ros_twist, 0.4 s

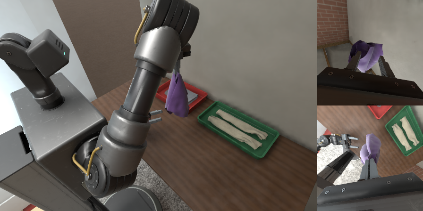R 530 -53 1342, 0 0 -100, 87 -49 0, 2. L 462 21 1048, 64 -69 34, 74 68 0, 52. Base. Camera 54 -508 1755, 45 58 -68, 73 -67 -9

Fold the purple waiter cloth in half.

right_twist: {linear: {x: 0.001, y: 0.001, z: 0.088}, angular: {x: 0.00, y: 0.00, z: 0.00}}
right_gripper: {position: 0.000}
left_twist: {linear: {x: 0.000, y: -0.001, z: 0.088}, angular: {x: 0.00, y: 0.00, z: 0.00}}
left_gripper: {position: 0.052}
cmd_vel: {linear: {x: 0.000, y: 0.000}, angular: {z: 0.000}}
